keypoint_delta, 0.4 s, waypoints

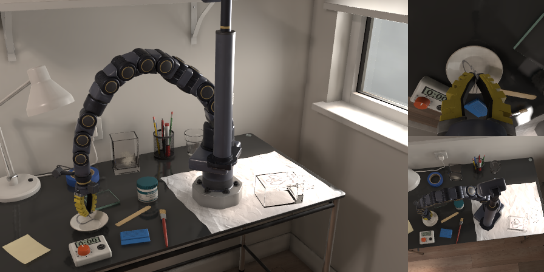R -332 708 1121, 1 100 0, 51 -1 86, 2. Camera 766, 0 39 92, 100 -1 0

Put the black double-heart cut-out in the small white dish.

R501519496497500497502500504
